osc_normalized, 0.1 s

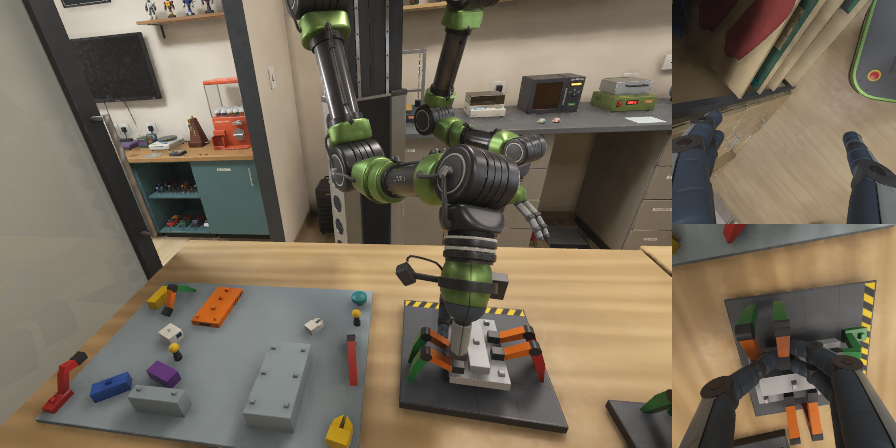R 604 -290 923, -9 2 -100, -76 64 8, 9, tips 0 -13 145, 12 13 147, -12 13 146. L 330 221 798, 42 0 -91, -91 0 -42, 126, tips 0 75 145, 12 -74 147, -12 -74 147. Base. Camera 841 -559 1312, -80 35 -48, 44 89 -8

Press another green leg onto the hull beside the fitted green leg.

[-0.001, 0.001, 0.008, 0.000, 0.000, 0.000, 0.79, 0.000, -0.009, 0.001, 0.000, 0.000, 0.000, 0.000, 0.000, 0.000, 0.000, 0.000, 0.000, 0.000, 0.000, 0.000, -1.00, 0.000, 0.000, 0.000, 0.000, 0.000, 0.000, 0.000, 0.000, 0.000, 0.000, 0.000, 0.000]
